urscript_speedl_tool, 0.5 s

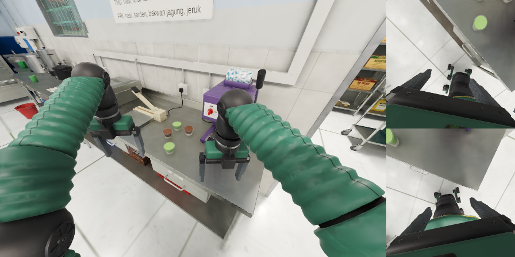R 92 388 251, 0 100 0, 100 0 3, 110. L -246 351 324, 0 100 0, 100 0 3, 110. Base. Head -2 37. Camera 627, 0 60 80, 100 0 0

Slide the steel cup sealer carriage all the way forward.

speedl(in_tool([0.000, -0.002, 0.000, -0.01, 0.00, 0.00]), a=5) # right
rq_move(0) # right
speedl(in_tool([0.000, -0.002, 0.000, -0.01, 0.00, 0.00]), a=5) # left
rq_move(0) # left
set_base([0.076, 0.098, -0.166])
set_head([0.00, 0.00])
